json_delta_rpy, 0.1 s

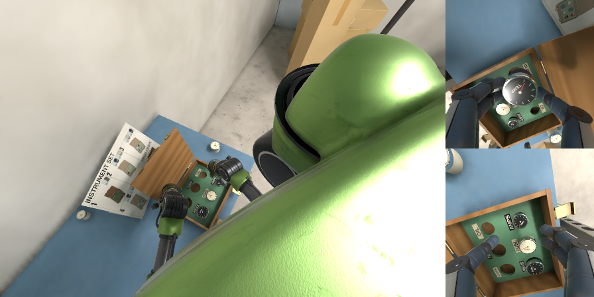R 304 -225 145, 0 0 -100, -99 -13 0, 68, tips 0 -43 146, 12 42 147, -12 42 147. L 343 -5 185, 7 2 -100, 98 -20 7, 47, tips 0 34 145, 12 -31 146, -12 -30 146. Base. Head -43 62. Camera 78 -44 1003, 34 -32 -88, -69 -73 0

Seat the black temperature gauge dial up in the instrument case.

{"left": {"position": {"x": 5.9, "y": -22.1, "z": -7.7}, "rotation": {"roll": -0.2, "pitch": 0.7, "yaw": -3.5}, "grip": 0.26}}
